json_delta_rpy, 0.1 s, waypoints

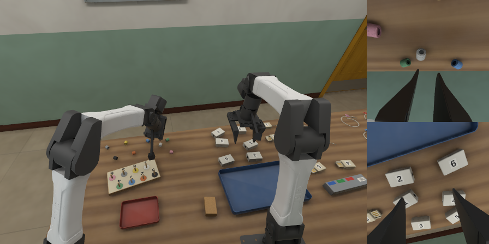R 395 -296 919, 1 2 -100, 0 100 2, 75. L 502 70 846, 56 -9 -82, 24 97 5, 28. Camera -76 -7 1453, 75 -6 -66, -8 -100 0

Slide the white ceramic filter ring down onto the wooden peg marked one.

{"left": {"position": {"x": -1.3, "y": -0.5, "z": -4.4}, "rotation": {"roll": 0.3, "pitch": 0.8, "yaw": 0.2}}}
